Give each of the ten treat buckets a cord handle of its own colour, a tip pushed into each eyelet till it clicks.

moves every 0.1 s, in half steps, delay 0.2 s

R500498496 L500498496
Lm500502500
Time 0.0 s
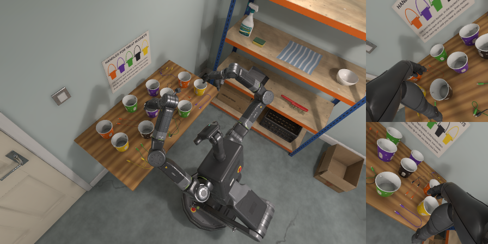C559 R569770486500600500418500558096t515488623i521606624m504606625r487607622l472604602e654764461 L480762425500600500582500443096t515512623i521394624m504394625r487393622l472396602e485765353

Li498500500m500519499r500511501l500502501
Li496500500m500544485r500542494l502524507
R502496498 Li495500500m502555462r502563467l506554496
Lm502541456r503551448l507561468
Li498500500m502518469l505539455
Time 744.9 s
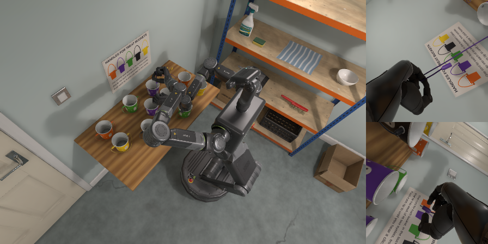C559 R476784472439519577421500438011t518528606i518566607m507543574r490540566l479539560e567751511 L472725462404513526474500403000t517460606i519450607m507455563r490457556l478458551e487703354

hold
hold
hold
hold
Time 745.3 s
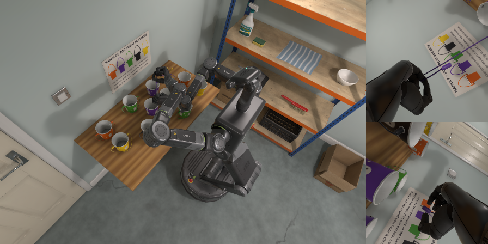C559 R475784472439519577421500438011t518528606i518566607m507543574r490540566l479539560e567751511 L473725462404513526474500403000t517460606i519450607m507455563r490457556l478458551e487703354

hold
hold
hold
hold
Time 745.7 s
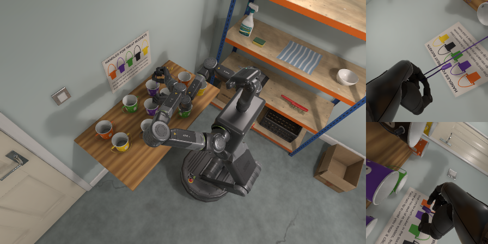C559 R476784472439519577421500438011t518528606i518566607m507543574r490540566l479539560e567751511 L473725462404513526474500403000t517460606i519450607m507455563r490457556l478458551e487703354

hold
hold
hold
hold
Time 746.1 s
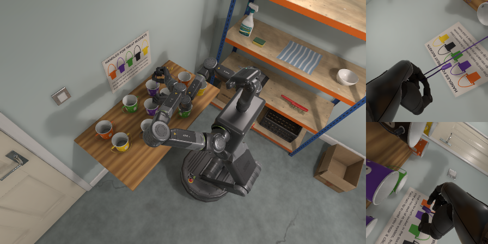C559 R476784472439519577421500438011t518528606i518566607m507543574r490540566l479539560e567751511 L473725462404513526474500403000t517460606i519450607m507455563r490457556l478458551e487703354

hold
hold
hold
hold
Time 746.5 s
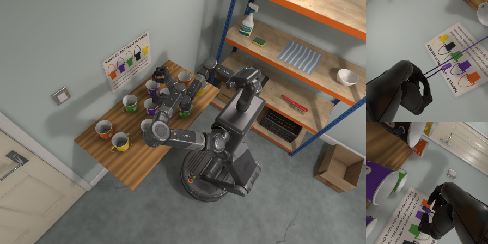C559 R475784472439519577421500438011t518528606i518566607m507543574r490540566l479539560e567751511 L473725462404513526474500403000t517460606i519450607m507455563r490457556l478458551e487703354

hold
hold
hold
Rt500501500i500499500
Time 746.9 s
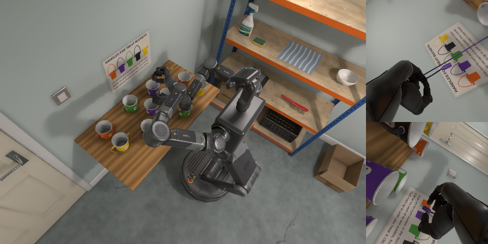C559 R476784472439519577421500438011t518528606i518566607m507543574r490540566l479539560e567751511 L473725462404513526474500403000t517460606i519450607m507455563r490457556l478458551e487703354

Rt500505500i501495500
hold
Ri501495500
Rt500502500i500495500
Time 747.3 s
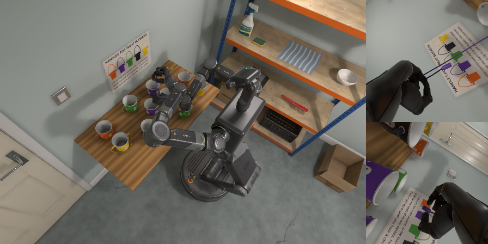C559 R476784472439519577421500438006t518532606i518562608m507543574r490540566l479539560e567751511 L473725462404513526474500403000t517460606i519450607m507455563r490457556l478458551e487703354

Ri500495500
Rt500502500i500495500
Rt500503500i501495500
Rt500503500i501495500
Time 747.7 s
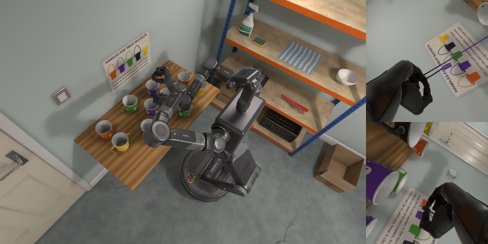C559 R476784472439519577421500438001t518534606i519556608m507543574r490540566l479539560e567751511 L473725462404513526474500403000t517460606i519450607m507455563r490457556l478458551e487703354

Rt500500499i500499499
Rt500503497i500497497m500500498r500500498l500500498
Rm500500497r500500497
Rt501505498i501496498m500500497r500500497l501500497
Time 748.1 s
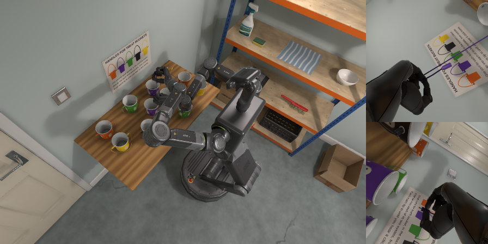C559 R476784472439519577421500438000t518534607i519555608m507543574r490540566l479539560e567751511 L473725462404513526474500403000t517460606i519450607m507455563r490457556l478458551e487703354

Rm500500497r500500497
Rm500500497r500500497l501501498
Rt500504498m500500497r500500497l500500498
hold
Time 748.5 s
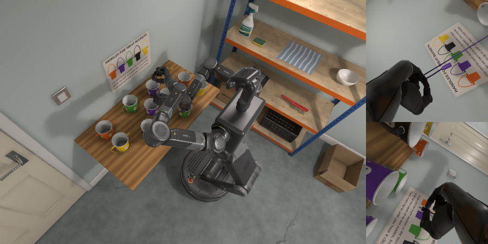C559 R476784472439519577421500438000t518534606i519555608m507544570r490540562l479539556e567751511 L473725462404513526474500403000t517460606i519450607m507455563r490457556l478458551e487703354

Rm500500497r500501498l500500498
hold
hold
Rm500501498r499501499l500501499
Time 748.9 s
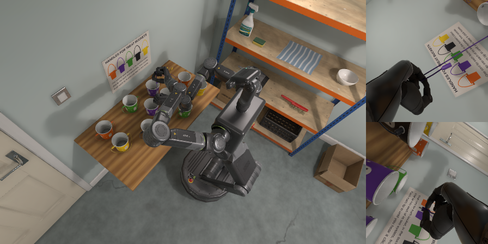C559 R476784472439519577421500438000t518534606i519555608m507544567r490540559l479540554e567751511 L473725462404513526474500403000t517460606i519450607m507455563r490457556l478458551e487703354

hold
hold
hold
Rr500501499l500501499
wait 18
Rt501504498
Rt500502499i500498499
Rt500499500i500501500
hold
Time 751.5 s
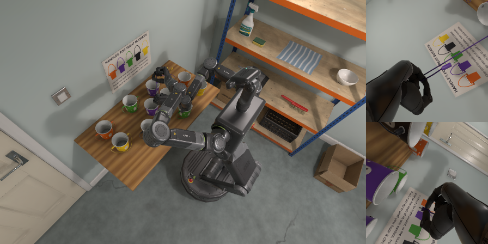C559 R476784472439519577421500438000t518534606i519555608m507545564r490542557l478542552e567751511 L473725462404513526474500403000t517460606i519450607m507455563r490457556l478458551e487703354

Rt500498500i500502500
Rt500496501i499507500m500499503r500500502l500499502
Rt500498500m500500506l500498504
Rm500499507r500498506l500500503
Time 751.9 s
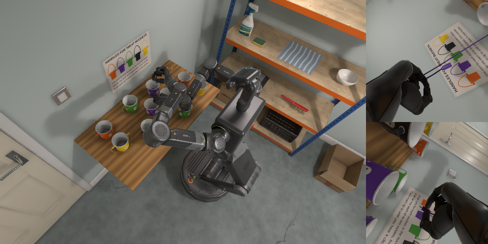C559 R476784472439519577421500438003t518533606i519556608m507545564r490542557l478542552e567751511 L473725462404513526474500403000t517460606i519450607m507455563r490457556l478458551e487703354

Rm500500506l501499504
Rt500501500r500500503l501499503
Rm499500502r500500502l501499503
Rr500500502
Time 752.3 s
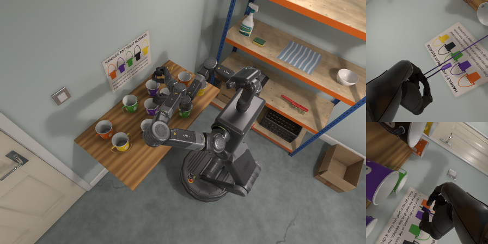C559 R475784472439519577421500438007t518531606i518562608m507544572r490540563l478540557e567751511 L473725462404513526474500403000t517460606i519450607m507455563r490457556l478458551e487703354

Rm500500501
R502498502m500500501r500500502l500500501
hold
R500498504
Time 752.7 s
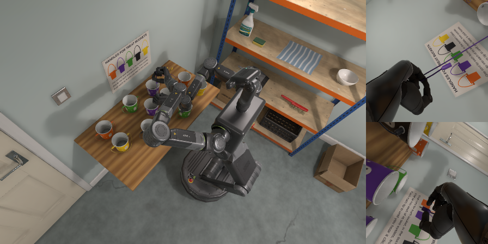C559 R476784472439519577421500438006t518532607i518562608m506544573r490540565l479539559e567751511 L473725462404513526474500403000t517460606i519450607m507455563r490457556l478458551e487703354

hold
hold
hold
hold
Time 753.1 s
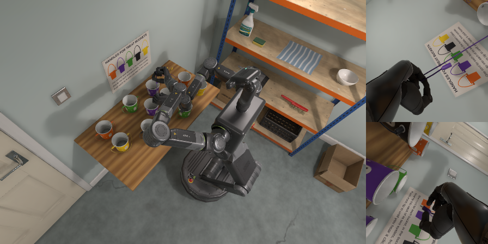C559 R475784472439519577421500438006t518532607i518562608m506543574r490540566l478539560e567751511 L473725462404513526474500403000t517460606i519450607m507455563r490457556l478458551e487703354

hold
hold
hold
hold
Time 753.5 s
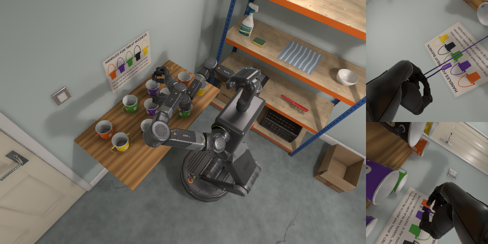C559 R475784472439519577421500438006t518532607i518562608m506543574r490540566l478539560e567751511 L473725462404513526474500403000t517460606i519450607m507455563r490457556l478458551e487703354

hold
hold
hold
hold
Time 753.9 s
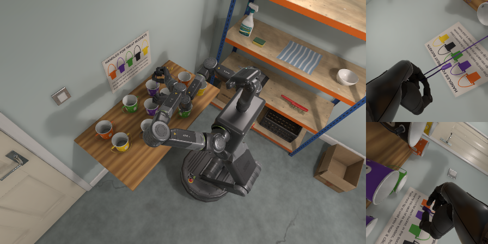C559 R475784472439519577421500438006t518532607i518562608m506543574r490540566l478539560e567751511 L473725462404513526474500403000t517460606i519450607m507455563r490457556l478458551e487703354

hold
hold
hold
hold
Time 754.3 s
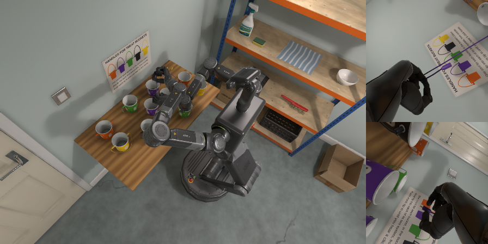C559 R475784473439519577421500438006t518532607i518562608m506543574r490540566l478539560e567751511 L473725462404513526474500403000t517460606i519450607m507455563r490457556l478458551e487703354

hold
hold
hold
hold
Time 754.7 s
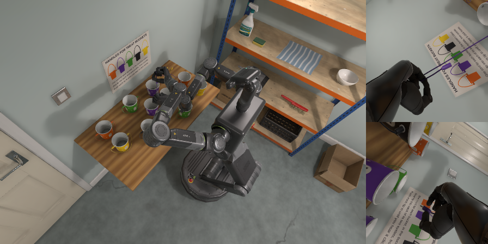C559 R475784472439519577421500438006t518532607i518562608m506543574r490540566l478539560e567751511 L473725462404513526474500403000t517460606i519450607m507455563r490457556l478458551e487703354

Ri500499500
Rt500505500i501495500
hold
Ri500495500
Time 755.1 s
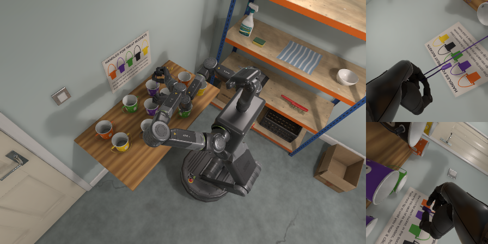C559 R475784472439519577421500438006t518532607i518562608m506543574r490540566l478539560e567751511 L473725462404513526474500403000t517460606i519450607m507455563r490457556l478458551e487703354

Ri500495500
Ri500495500
Rt500498499i500498499
Rt500501497i500497497m500500498r500500498l501500498
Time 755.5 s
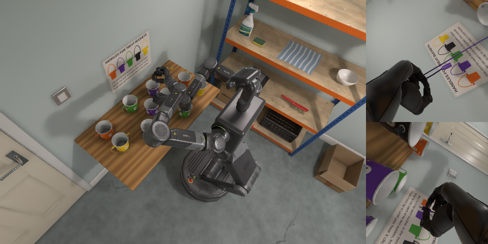C559 R475784472439519577421500438000t518536607i518557609m506543574r490540566l478539560e567751511 L473725462404513526474500403000t517460606i519450607m507455563r490457556l478458551e487703354

Ri501498497m500500497r500500497
Rt501505498i501496498m500500497l501500497
Rm500500497r500500497
Rt500504499m500500497r500500497l500500498
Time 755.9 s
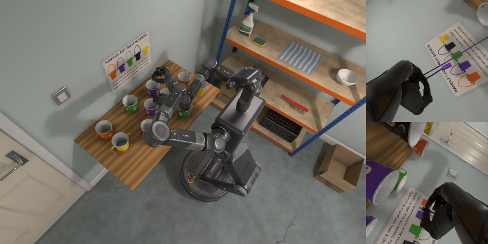C559 R475784472439519577421500438000t518535606i519555608m506544572r490540565l479539558e567751511 L473725462404513526474500403000t517460606i519450607m507455563r490457556l478458551e487703354

Rm500500497r500500497l500500498
Rm500500497r500500497l500500498
hold
Rm500500497r500501498l500501498
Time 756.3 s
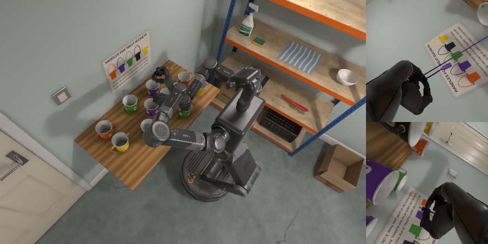C559 R475784472439519577421500438000t518535606i519555608m506544569r490540561l479540556e567751511 L473725462404513526474500403000t517460606i519450607m507455563r490457556l478458551e487703354

hold
hold
Rm500501499r500501499l500501499
hold
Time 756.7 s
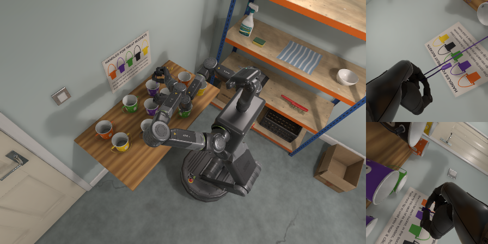C559 R475784472439519577421500438000t518535606i519555608m506544564r490542558l478541552e567751511 L473725462404513526474500403000t517460606i519450607m507455563r490457556l478458551e487703354

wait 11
R504496502496500504500t501506497i501495497 L502500500
R508492506492500506500t501509495i501492495m500500501 L502504498t502487492
R512488510486500510500t502512494i502489494m501500500r499501499 L500510498i503512492
R516484514480500514500m500500499l500500499e524508522 L498514496
R520480516472498518500t501513493e532514527 L496518494t502488492
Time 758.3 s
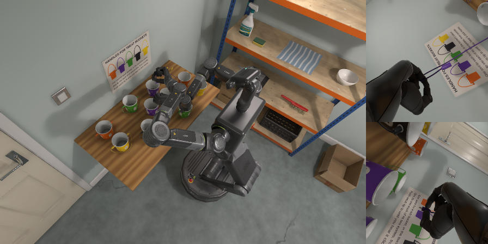C559 R475784473439520577421497438000t518535606i519555608m506545564r490542558l478541552e568752512 L472725462404512526474500403000t517460606i519450607m507455563r490457556l478458551e487703354

R522476518470498523500i502489493r500501499e539520529 L496520492
R524476520468498523500e543526529 L494524492i503511492
R524478520468498523500e542526525 L494522494
R524478520466498523500e542528523 L494522492t502488493
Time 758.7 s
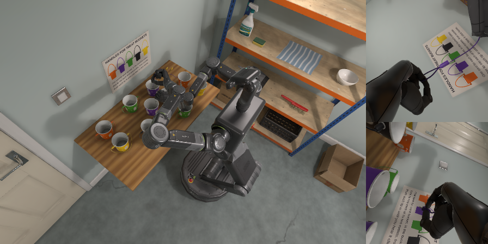C559 R479781475436525573423478440000t518536607i520555608m506545564r490543557l478541551e574755517 L471729461404513526474500403000t517460606i519450607m507455563r490457556l478458551e486706353

R522478520466498525500e542530521 L496522492
R522476520468498525500e540528517 L496524492
R522476518468498523500e538526515 L494524492
R522470520468498523500t502512493i498488491m500501499r500500499e536524513 L494524492
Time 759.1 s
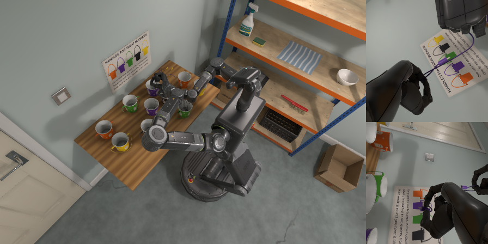C559 R483777479431530565429453447000t518536606i523555609m506545563r490543556l478541551e582760522 L469734459404512526474500403000t517460606i519450607m507455563r490457556l478458551e484709352

R520466520468500523500e534522511 L496524494
R518458520468500525500e530516509 L498526494
R516454518466498525500 L498528494
R516452518466498523500t504512493i502488492 L498530494
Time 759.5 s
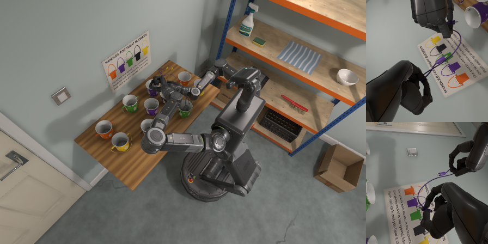C559 R487771483424533557440430461000t517535607i520555609m506545563r490543556l478541551e591765525 L468740458404513526474500403000t517460606i519450607m507455563r490457556l478458551e483713350

R516448518468498523500 L498530494
R516448518468498523500 L498528494
R516450518468498523500t502513493i503489493e516508504 L498528494
R516448518468500525500e512506504 L498530494
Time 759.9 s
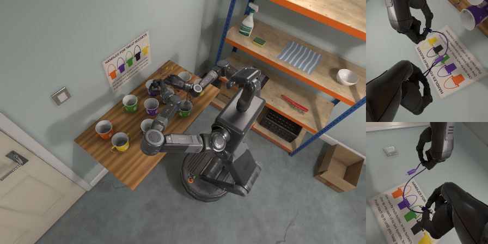C559 R489763486419533549451416476000t519535607i519555608m506546563r490543556l478541551e595767526 L467745457404513526474500403000t517460606i519450607m507455563r490457556l478458551e482717350

R516448518468500525500 L500530494
R514450514466498521500 L500528494e496514500
R512452510466496519500 L500526496e496512502
R508456504464496517500 L502526498e496510506
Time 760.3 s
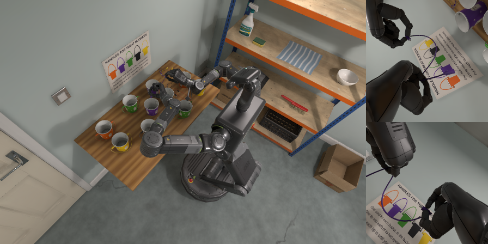C559 R491753489414529541466406495000t519535607i519555608m506546562r490543556l478541551e598769527 L466752456404513526474500403000t517460606i519450607m507455563r490457556l478458551e480721350

R504458498464494513500 L502524500e494514504
R500460492464492509500 L504520500e496512508
R498460490464492507500 L504520502
R496462486462492505500 L506520504
